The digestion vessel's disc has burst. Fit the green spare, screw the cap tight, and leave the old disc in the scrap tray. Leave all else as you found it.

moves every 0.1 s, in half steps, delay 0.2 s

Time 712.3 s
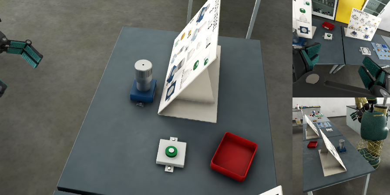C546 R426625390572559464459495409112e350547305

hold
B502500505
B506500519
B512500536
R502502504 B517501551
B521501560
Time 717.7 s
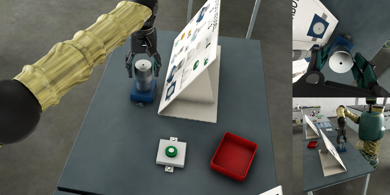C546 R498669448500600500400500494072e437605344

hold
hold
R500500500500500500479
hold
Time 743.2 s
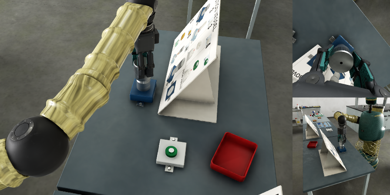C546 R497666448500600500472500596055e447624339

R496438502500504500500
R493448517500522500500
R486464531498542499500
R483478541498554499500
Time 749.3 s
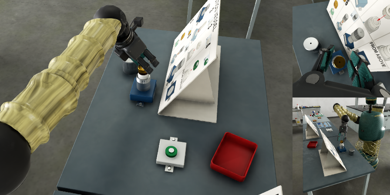C546 R499663450540585534565500424050e441601316

hold
R498498499500500500480
hold
hold
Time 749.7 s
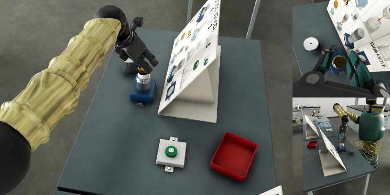C546 R499663450540585534565500424034e441600316

hold
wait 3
R500484500
R498470496
R483474481
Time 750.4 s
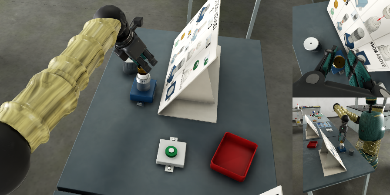C546 R499662449540585534565500424033e441600316

R466492464
R451518446500502500500
R442536433e485476434
R439550430499502502500
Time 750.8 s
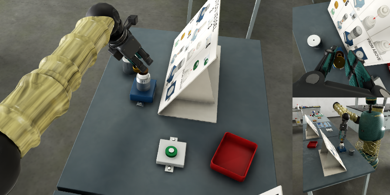C546 R493660442541585534564500423033e439596308

R444560430499502502500
R456574437499502502500
R470584445499504502500
R483582465
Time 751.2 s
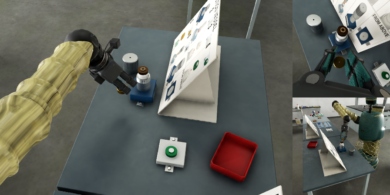C546 R481673428541585533563500422033e437594294

R491572481
R495550493
R499526497
R500510500
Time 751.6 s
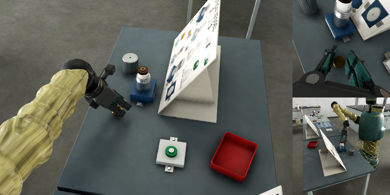C546 R479688422541585533562500421033e439597292

R499504502500500500518
hold
hold
R500500500
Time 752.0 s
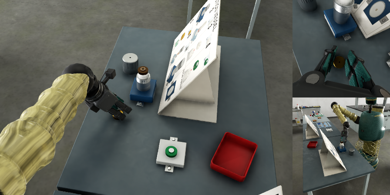C546 R479690422541585533562500421048e439598292

hold
hold
R500482500
R501460503
R503436511
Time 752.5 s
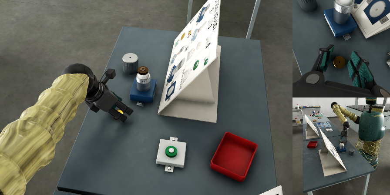C546 R479689422541585533562500421052e439597292

R507420523500498500503
R516416537
R524420546500498500500
R537430556500498500500
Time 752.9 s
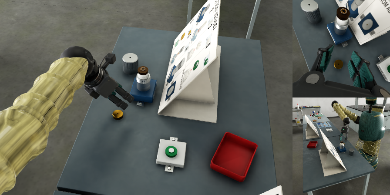C546 R481673427541585533563500422055e436593294

R546438559500498500500
R552446563500498500500
R554454562
R550468557501498498500
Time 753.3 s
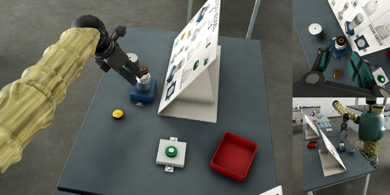C546 R490659439540586533564500423055e437593305

R542484548
R527504530
R513518514
R505514503
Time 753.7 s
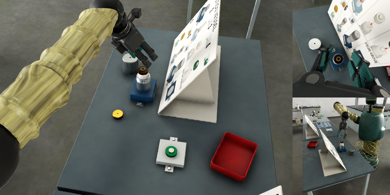C546 R499655449539586534565500424055e439597316

R500506500
hold
hold
hold
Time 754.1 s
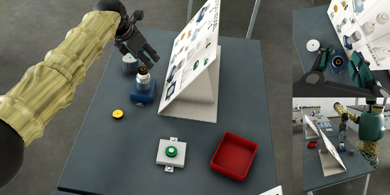C546 R499657450540585534564500424055e439598316

R500510500500500500496
R497522501500500500495
R499528502
R499526502
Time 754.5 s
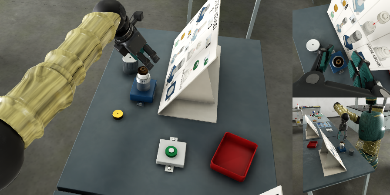C546 R499660450540585534565500424049e440598316

R498522499
R498520499
R500512500
hold
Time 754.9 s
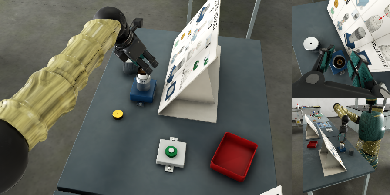C546 R499665450540585534564500424050e441600316

hold
R498498499500500500493
hold
hold
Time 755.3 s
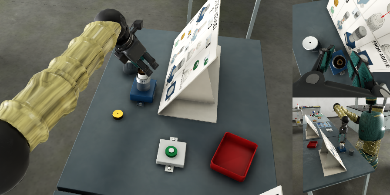C546 R499665450540585534564500424048e441600316

hold
R500500500500500500480
hold
hold
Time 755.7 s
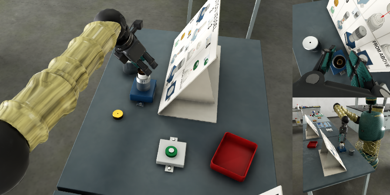C546 R499665450540585534564500424034e441600316

hold
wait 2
R500484500
R500470496
R500466472498502499500
